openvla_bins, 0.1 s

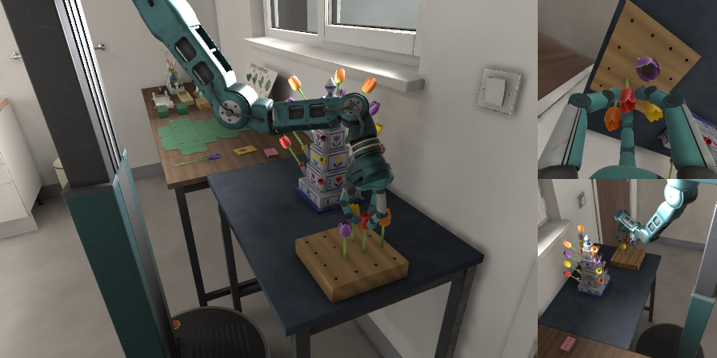R 221 89 803, 6 89 46, -35 -41 84, 26, tips 0 -20 153, 18 10 153, -20 11 152. Base. Camera 608, -7 -88 -46

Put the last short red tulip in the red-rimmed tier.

127 119 123 128 128 128 18 128 128 128 128 128 128 128 128 128 128 128 128
